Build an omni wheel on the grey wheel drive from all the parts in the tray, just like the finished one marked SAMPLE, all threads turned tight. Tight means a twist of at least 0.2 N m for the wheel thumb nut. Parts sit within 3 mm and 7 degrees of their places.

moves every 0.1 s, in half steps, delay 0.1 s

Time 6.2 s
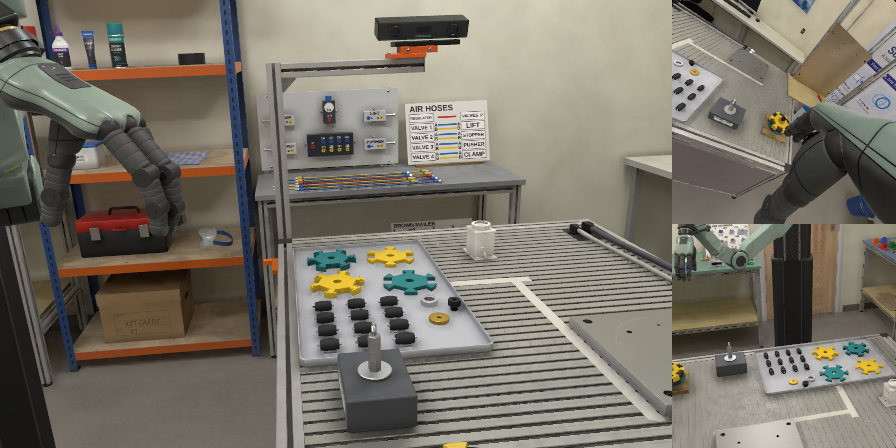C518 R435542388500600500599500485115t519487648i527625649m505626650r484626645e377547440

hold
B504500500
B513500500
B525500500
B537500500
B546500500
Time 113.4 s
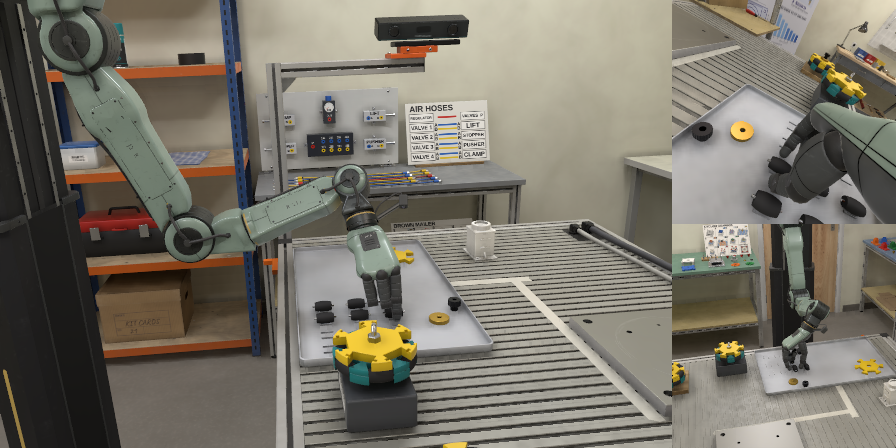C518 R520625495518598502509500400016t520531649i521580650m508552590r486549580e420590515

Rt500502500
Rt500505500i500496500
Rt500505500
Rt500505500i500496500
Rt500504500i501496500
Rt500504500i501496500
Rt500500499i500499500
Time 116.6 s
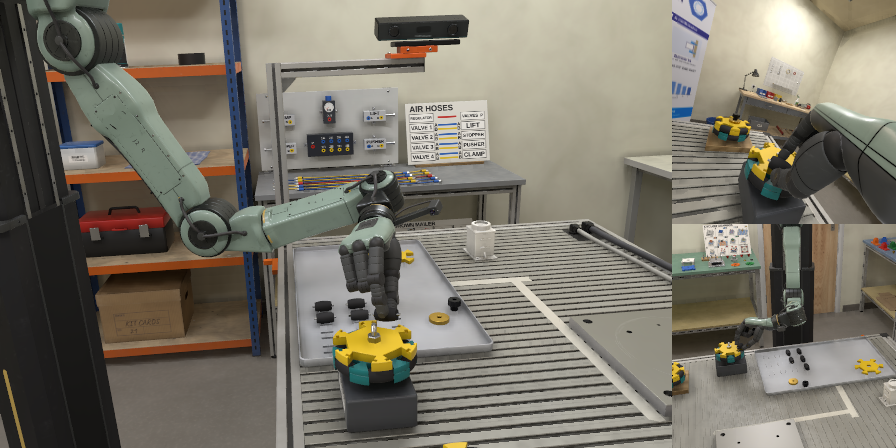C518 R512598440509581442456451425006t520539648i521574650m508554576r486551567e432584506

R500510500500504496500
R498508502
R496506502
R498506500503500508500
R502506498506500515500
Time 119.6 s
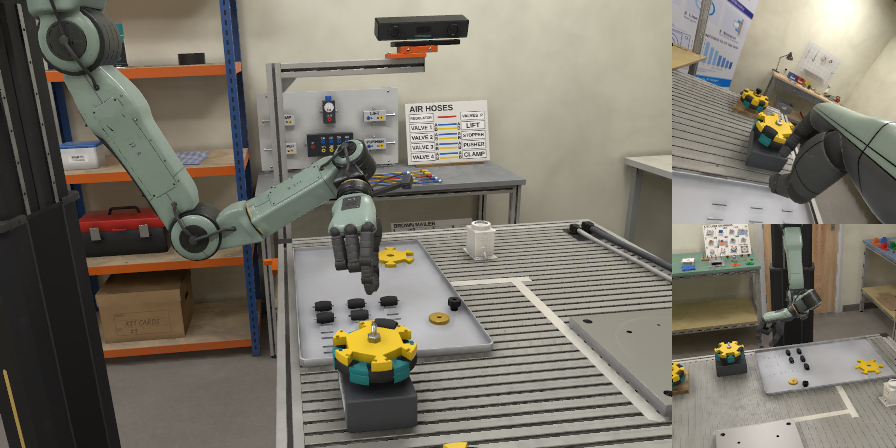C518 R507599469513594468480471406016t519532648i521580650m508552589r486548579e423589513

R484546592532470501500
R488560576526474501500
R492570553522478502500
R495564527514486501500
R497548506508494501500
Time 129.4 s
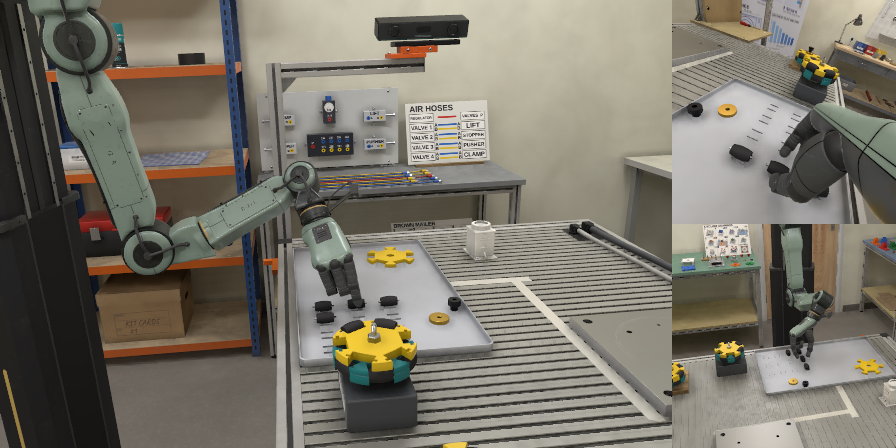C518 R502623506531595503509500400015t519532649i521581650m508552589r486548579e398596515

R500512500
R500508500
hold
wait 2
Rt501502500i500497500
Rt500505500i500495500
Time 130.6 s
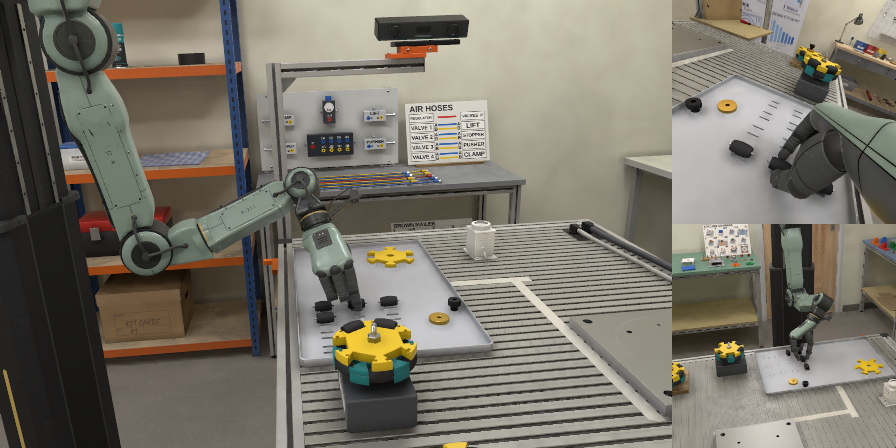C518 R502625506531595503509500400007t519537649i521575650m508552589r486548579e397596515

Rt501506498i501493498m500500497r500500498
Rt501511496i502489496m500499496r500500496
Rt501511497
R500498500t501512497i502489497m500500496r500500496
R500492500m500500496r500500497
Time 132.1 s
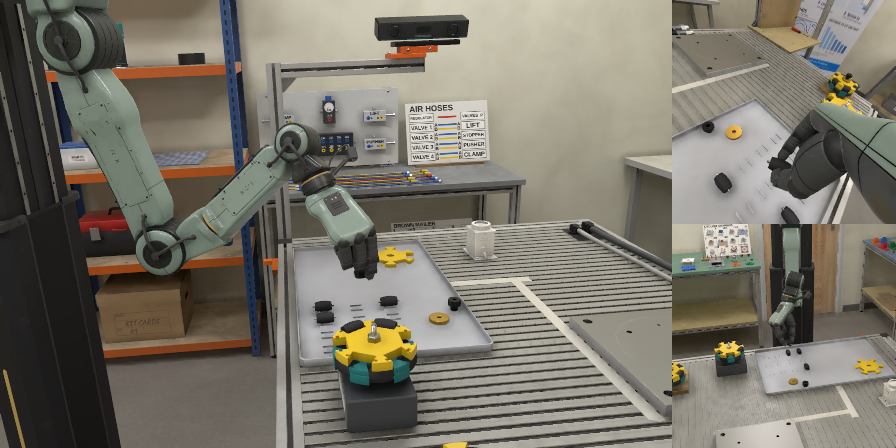C518 R506601489517596523545513412006t519538648i521573650m509553576r486551568e409594509

R525482413508450515500
R528484403508444517500
R530486400506442519500
R527486409504446518500
R525486417502450516500
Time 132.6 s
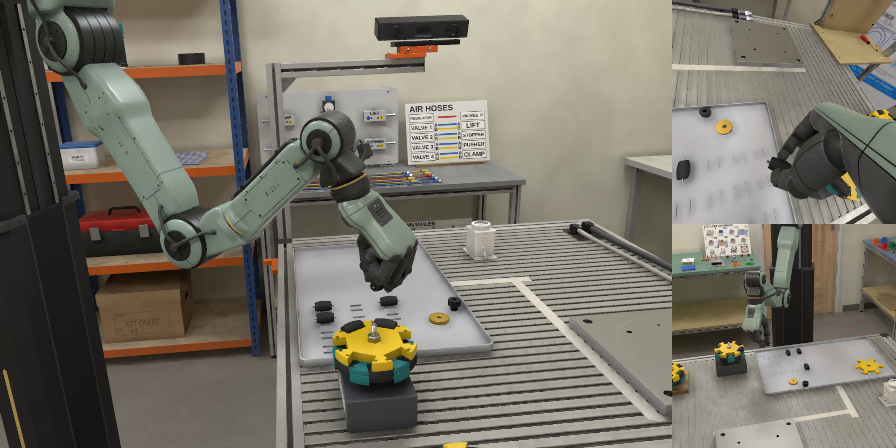C518 R512596462483593532581532450006t519538648i521573650m509554575r486551567e429583489

R524488423499456514500
R522490427497460514500
R520492427497462512500
R521496429497466510500
R519502432497470508500
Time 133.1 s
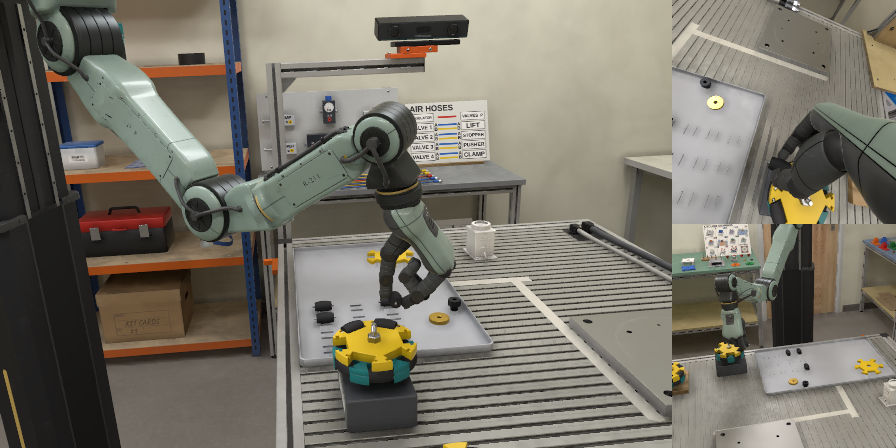C518 R518594440458589521588545486006t519538648i521573650m509554575r486551567e445565472

R518506438497474506500
R511516457496482502500
R508524477496490500500
R503518492
hold
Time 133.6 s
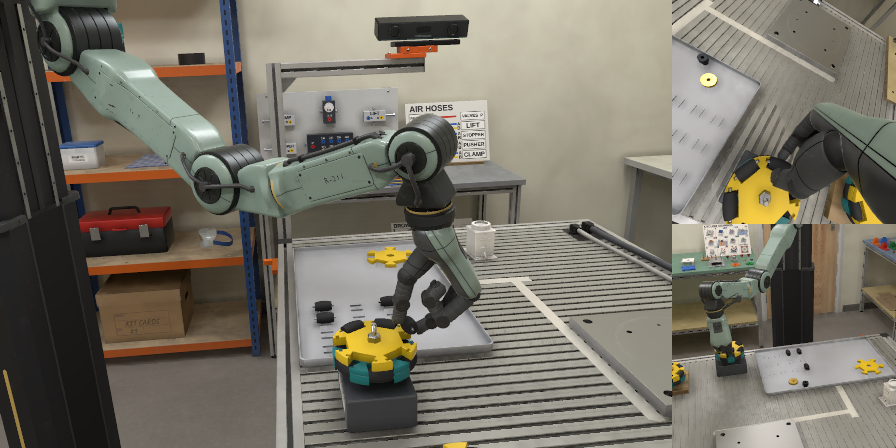C518 R521597428451586511587549502006t519538648i521573650m509554575r486551567e453551463

R500502500
hold
hold
R500506500498504500500
R500510502498506498500
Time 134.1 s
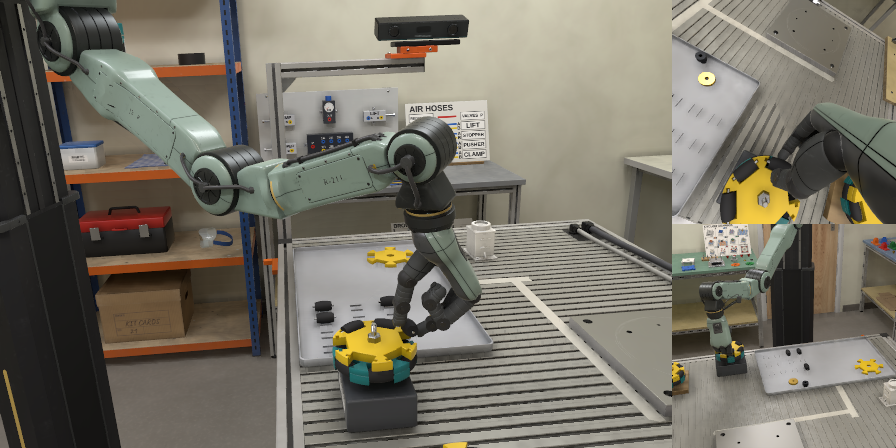C518 R521598427451587511587549501006t519538648i521573650m509554575r486551567e452551463

R500508504
R498506504502502500500t503511497
R500508500508500501500
R500510496516500502500
R501510492523500504500
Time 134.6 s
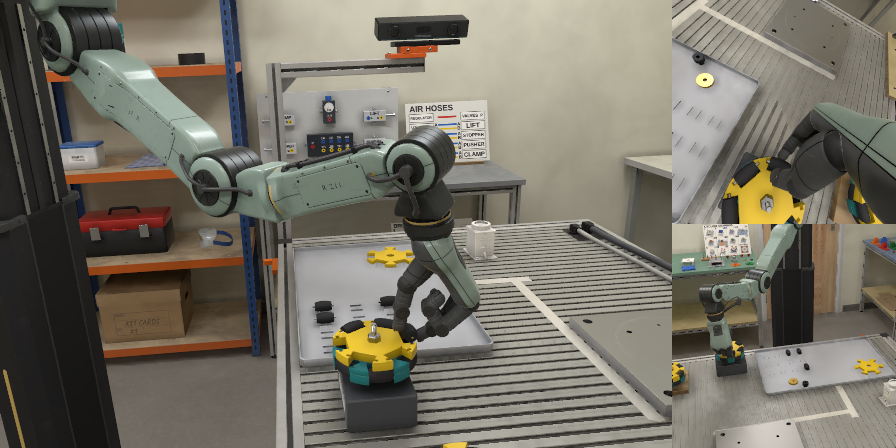C518 R521601428452586515587549501007t520538648i521573650m509554575r486551567e452552463

R501510492523500504500
R500504496514500501500
hold
hold
hold
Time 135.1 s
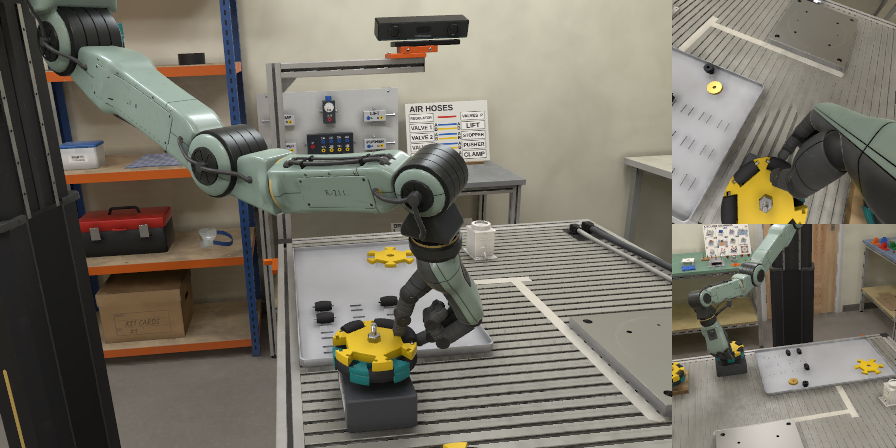C518 R521602427450582526586550507007t520538648i522573650m509554575r486551567e454542457

R500502500t501508498i501492498
Rt500503499i500497499
R500502500t500499500i500501500
hold
Rt500499500i500501500
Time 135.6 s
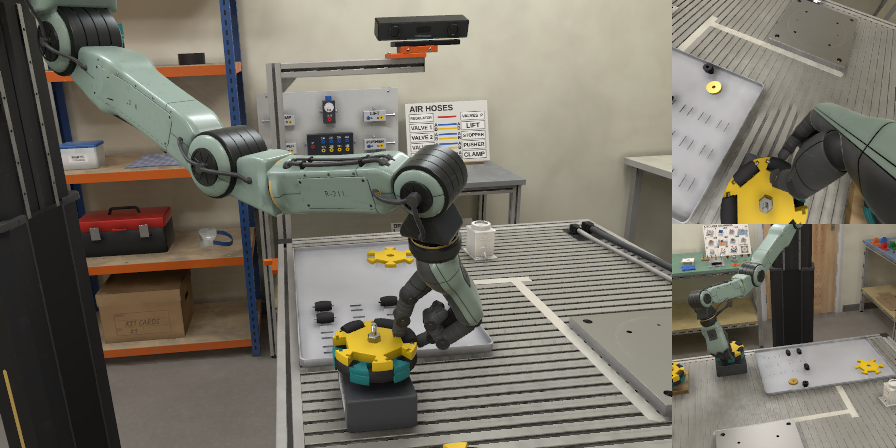C518 R521602427450583526586550507008t520537648i521574650m509555575r486551567e454542457

R500498500t500499500
R502494500t501497500i500503500
R502490500500502500500t500495500i499505500m500498503r500499504
R505476508500504500500m500500505r500499506
R506468515500506498500t499498500m500500507r500499507
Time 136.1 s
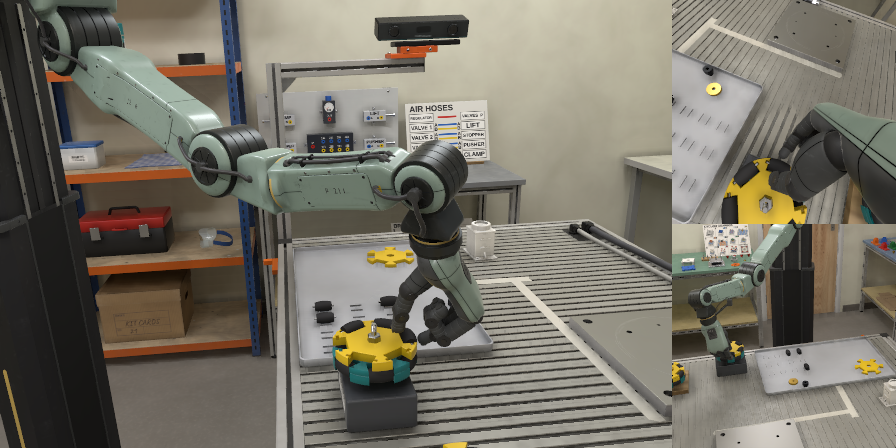C518 R521601427450583527586550506013t521534649i521578650m509554576r486551568e454542457

R505476530500512496500m500499504r500499507
R501490544499516494500m499497506r500499506
R497498551501518494500m499499506r500499505
R495500551501520494500m499500506
R496502553501524494500m500500503
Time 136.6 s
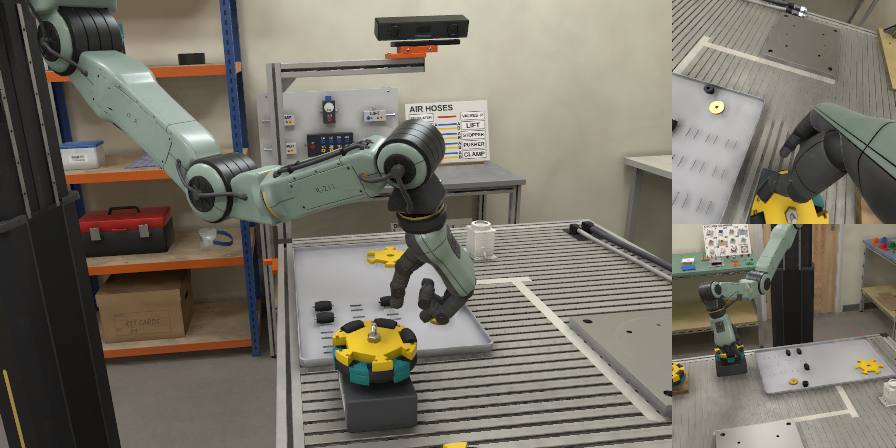C518 R522596438459585533589545494015t520532649i520581650m508552587r486549579e450554463

R494504559499530492500m500501502
R495508563499534490500
R493508565499534490500m500501501
R491510569497538488500
R492512575495544487500
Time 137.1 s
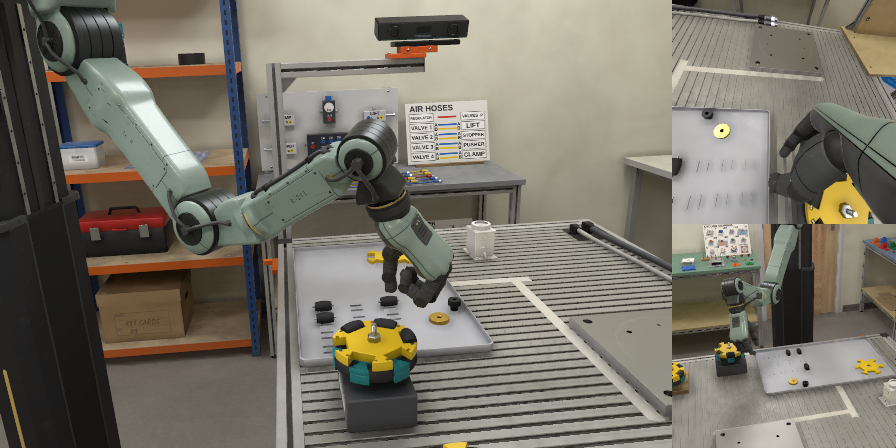C518 R521597453476589540588537469016t520532649i520581650m508552589r486549580e439572476

R490512579495548487500
R489512584493550487500
R489514588489550489500
R491514589489552489500
R493516589487550489500
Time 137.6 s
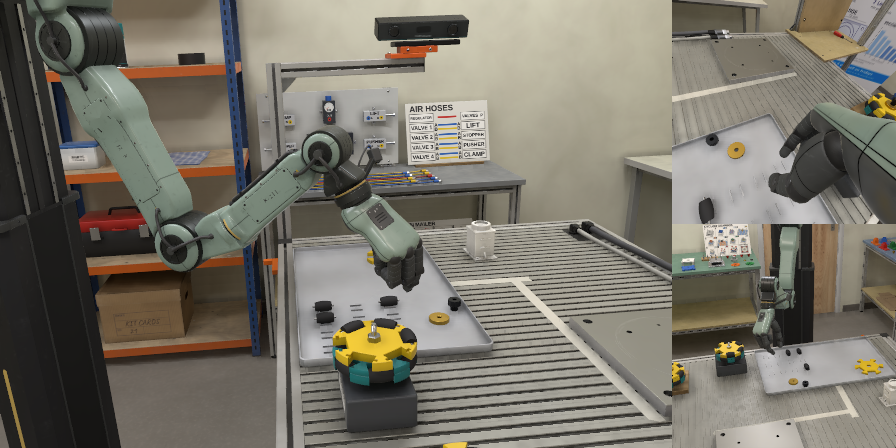C518 R520601478510593535564521426016t520532649i520581650m508553589r486549580e423587497

R493520587487546491500
R495524585487544493500
R497532583487544495500
R497550585487544495500
R496564575488538497500
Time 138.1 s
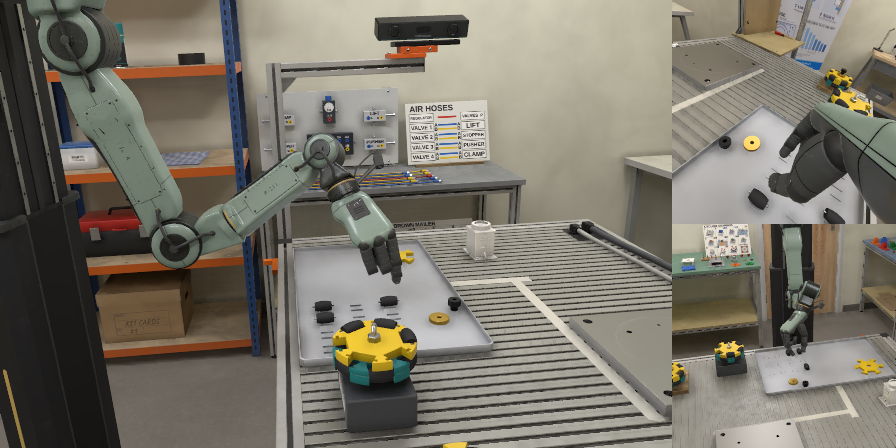C518 R519607498527595516530507405016t520532649i520581650m508553589r486549580e414592513

R498562542492526499500
R501548512496514500500
R500524500
hold
R498500500
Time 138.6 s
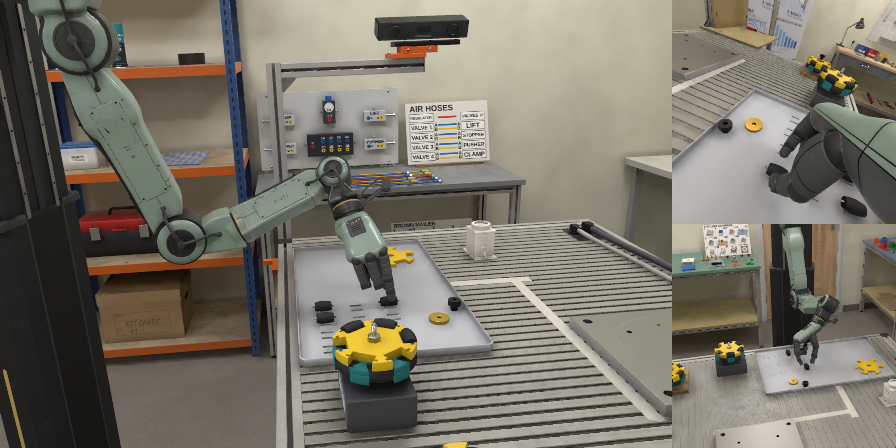C518 R519620508531595502508499400016t520532649i520581650m508553589r486549580e414592519

hold
hold
R502512500
R502522500
R500520500
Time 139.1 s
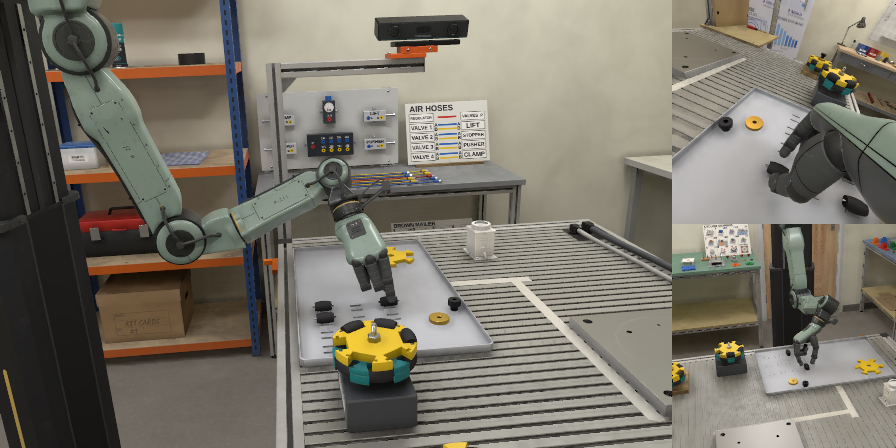C518 R519621508531595502509500400016t520532649i520581650m508553589r486549580e413592519

R500514500
R500512500
R500508500
hold
hold
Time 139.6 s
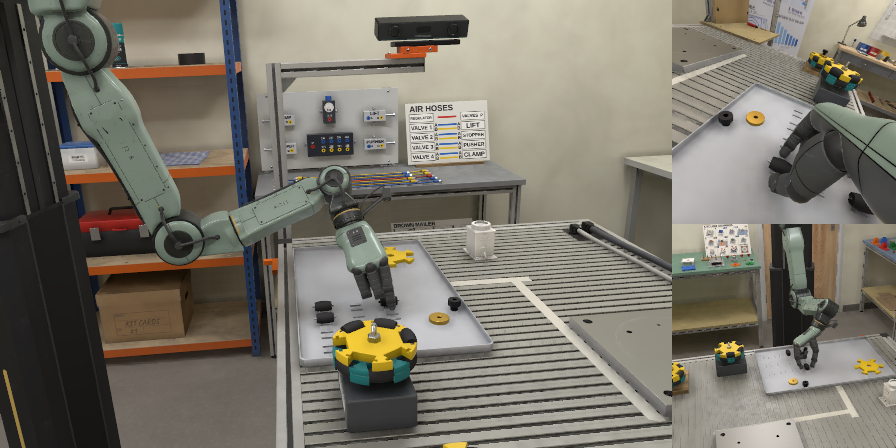C518 R519626508531595503509500400016t520532649i520581650m508553589r486549580e413592518

hold
Rt500503500i500495500
Rt500504500i501493500
Rt500504500
Rt500504500i501493500
Rt500504500i500498499
Rt500499500i500497499
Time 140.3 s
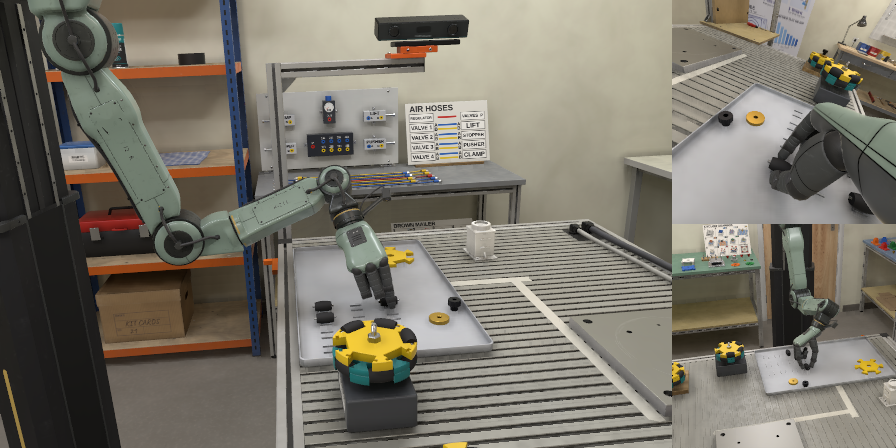C518 R519626508531595503509500400008t520536649i521574651m508553589r486549580e413592518

Rt500503499i501494498m500500499r500500499
Rt500508497i501489497m500500496r500500496
Rt501512497i502487497
Rm500500496r500500496
R498498500m500500496r500500497
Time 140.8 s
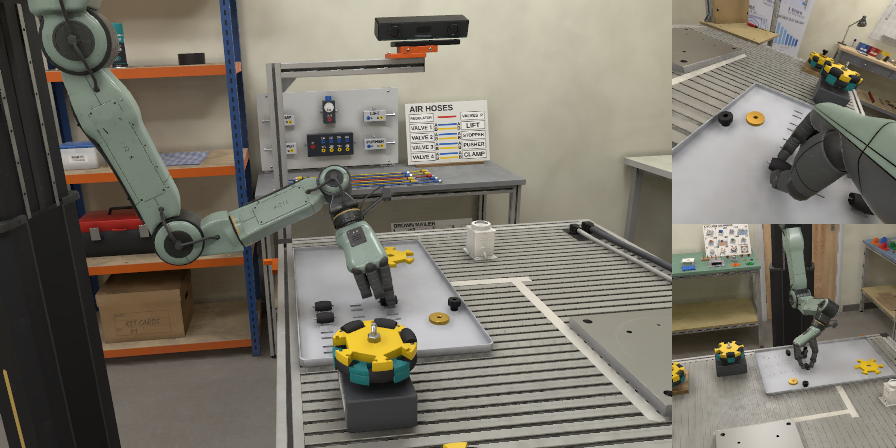C518 R519626508531595502509500400007t520537648i521572650m508553586r486549576e413592518

R500490500m500500496r500500497
R500476500500498500500i501489496m500500496r500501497
R500460500498496500500m500500496r500501497
R497440488496488500500
R491418471492472501500i502490497m500500497r500501497
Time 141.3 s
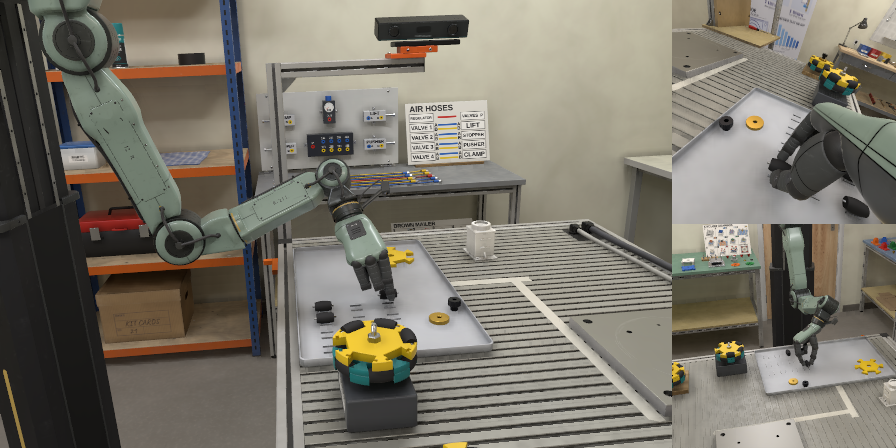C518 R519620508531595502510499401007t520536649i521571650m508553580r486550572e413592519

R482418446486460501500m500500497r500501497
R476436424484454502500
R475454412484450500500
R475472414484450498500m500501499r500501499
R473482420483454496500
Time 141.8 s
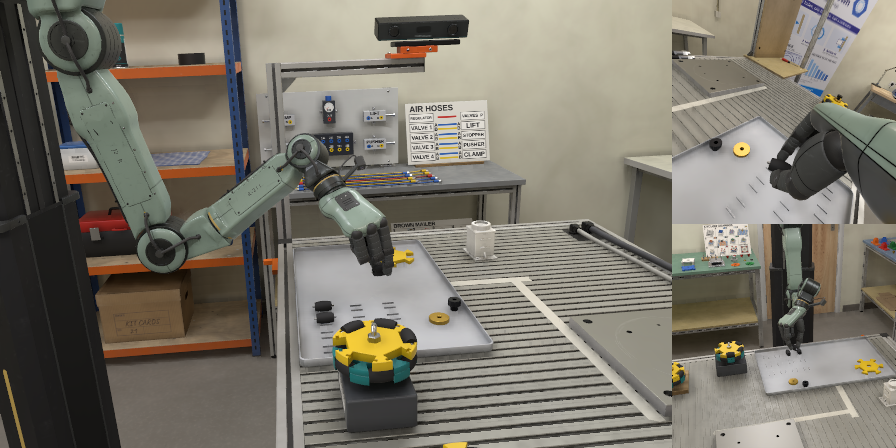C518 R514602492529596503547489412007t519536649i522571650m508553577r486551568e405595512

R474486426485456494500
R476488430485456494500
R477490432487458491500
R477492434489460491500
R477494436489462491500
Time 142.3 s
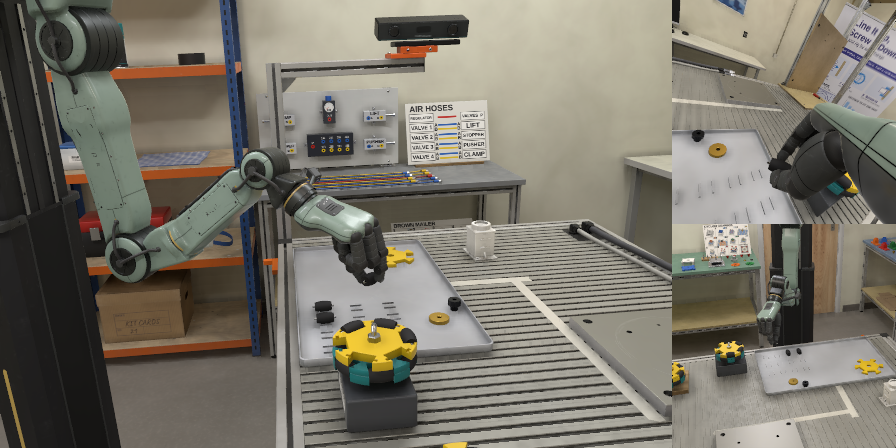C518 R507598471532595503578475443007t519536649i522571650m508554576r486552567e394597507

R479494436489462491500
R479492434491464489500
R479492432493464489500
R476492426493460489500
R473492420493460489500
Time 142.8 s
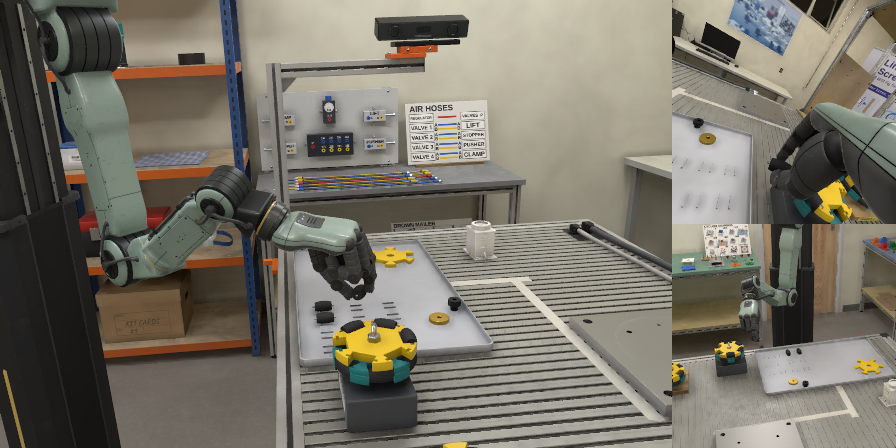C518 R502596455539592507589464473007t519536649i522571650m508554576r486552567e394596501

R473494416495460488500
R472498410495462488500t503512497i501490497
R472502406497464490500
R478514430499474492500
R488526459500486496500
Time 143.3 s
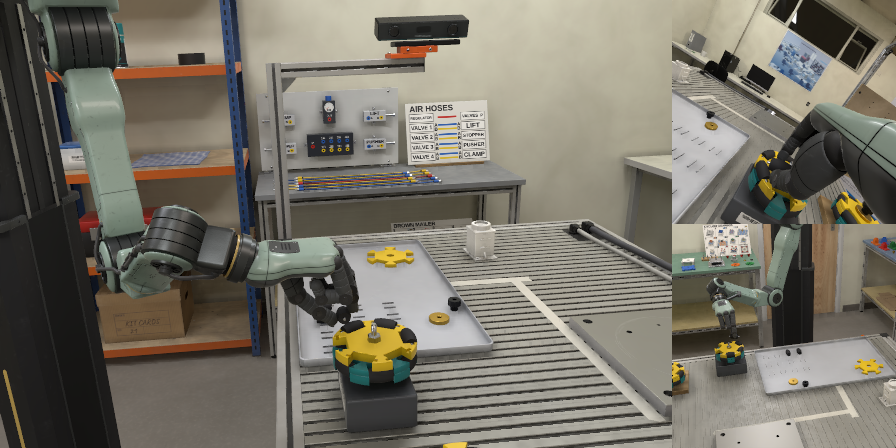C518 R494594430545587519587452513007t520536649i522572650m508554576r486552567e401590479

R495520487
R500506500
hold
hold
R502504500498500500500
